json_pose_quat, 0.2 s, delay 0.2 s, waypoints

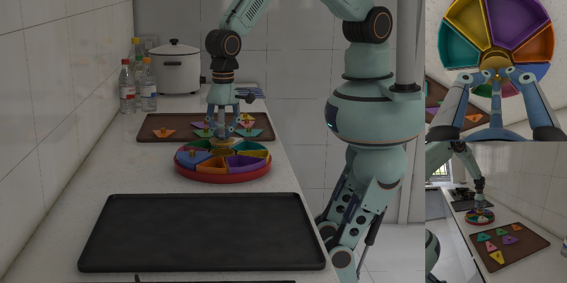R 466 323 96, 1 0 -100, 92 38 0, 9, tips 0 -10 146, 10 6 146, -13 8 146. Base. Camera 495 1697 514, 0 -95 -30, -100 0 -1
{"arm": {"position": [0.466, 0.323, 0.096], "rotation": [0.003, 0.555, 0.832, 0.000], "gripper": 0.009, "thumb": [0.000, -0.010, 0.146], "index": [0.010, 0.006, 0.146], "middle": [-0.013, 0.008, 0.146]}, "base": [0.000, 0.000, 0.000]}

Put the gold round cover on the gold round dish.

{"arm": {"position": [0.465, 0.323, 0.079], "rotation": [0.001, 0.559, 0.829, 0.002], "gripper": 0.024, "thumb": [0.000, 0.014, 0.129], "index": [-0.022, -0.010, 0.120], "middle": [0.019, -0.012, 0.118]}}
